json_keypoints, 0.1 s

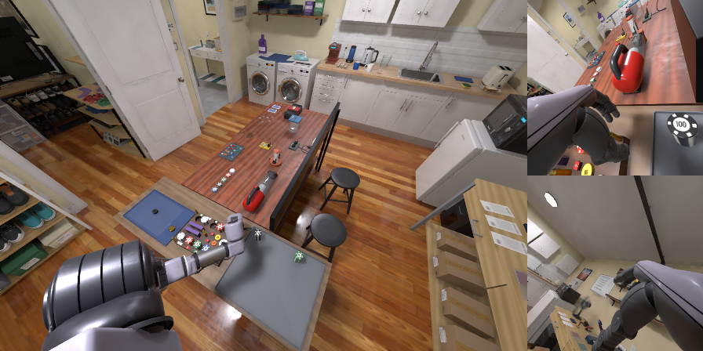R 317 -250 429, 88 0 -47, 47 0 88, 96, tips 15 -12 123, 26 105 124, 5 106 125, -16 106 122, -40 102 103. L 309 497 106, 0 0 -100, -35 -94 0, 47, tips 15 -16 124, 23 -78 125, 5 -78 125, -11 -40 66, -27 -38 59. Base. Head 59 48. Camera 200 68 998, 34 57 -75, 86 -51 0
{"right": {"points": [211.7, -249.9, 485.5, 290.1, -250.2, 377.7, 344.9, -250.4, 479.9], "thumb": [15.0, -12.1, 123.1], "index": [25.9, 105.4, 124.4], "middle": [5.0, 106.4, 125.3], "ring": [-16.1, 106.2, 121.7], "little": [-39.7, 102.0, 103.2]}, "left": {"points": [309.3, 497.3, 226.3, 297.5, 465.6, 106.4, 321.2, 528.8, 106.3], "thumb": [14.9, -15.6, 124.1], "index": [23.3, -77.8, 125.1], "middle": [5.0, -78.4, 125.4], "ring": [-11.3, -40.4, 65.5], "little": [-27.1, -37.7, 59.0]}, "base": [0.0, 0.0, 0.000], "head": [1.034, 0.841]}

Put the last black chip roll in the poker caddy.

{"right": {"points": [211.7, -250.1, 485.5, 290.0, -250.2, 377.7, 344.9, -250.4, 479.9], "thumb": [15.0, -12.0, 123.1], "ring": [-16.1, 106.2, 121.8]}, "left": {"points": [353.1, 459.4, 225.1, 338.2, 429.2, 105.1, 368.0, 489.8, 105.1], "thumb": [14.9, -15.9, 124.0], "index": [23.1, -77.7, 125.2], "middle": [5.0, -79.1, 125.4], "ring": [-11.5, -40.3, 65.1], "little": [-27.1, -37.7, 58.9]}, "head": [1.031, 0.841]}
